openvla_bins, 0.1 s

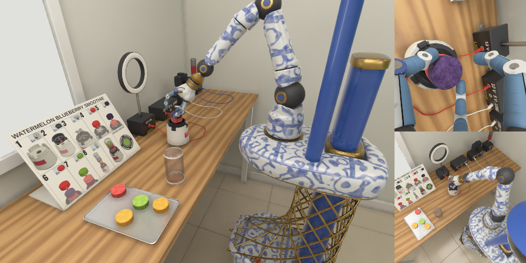R -115 -102 1082, -59 67 44, -31 -69 65, 58, tips 0 -44 146, 27 15 146, -31 20 147. Base. Camera 585, -3 -88 -47

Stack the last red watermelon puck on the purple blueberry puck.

129 123 124 128 126 127 161 128 124 128 132 130 128 125 130 128 128 128 128
